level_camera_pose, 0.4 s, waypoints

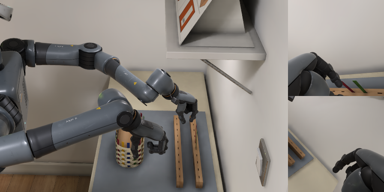R 22 830 983, 0 100 0, 99 0 17, 45, tips 17 5 123, 27 88 125, 6 44 74, -13 40 67. L 168 962 1338, 6 100 -3, -85 4 -52, 5, tips 17 -32 123, 25 -61 125, 6 -44 75, -13 -40 67. Base. Camera 1134, 0 54 84, 100 0 0
R506707496500600500599500517045t500500500i500500500m500500500r500500500 L542740584506600497415504448005t500500500i500500500m500500500r500500500 B500500500

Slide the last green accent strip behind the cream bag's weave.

R505707496500600500599500517045 L548740581507600498420504441004i500501500
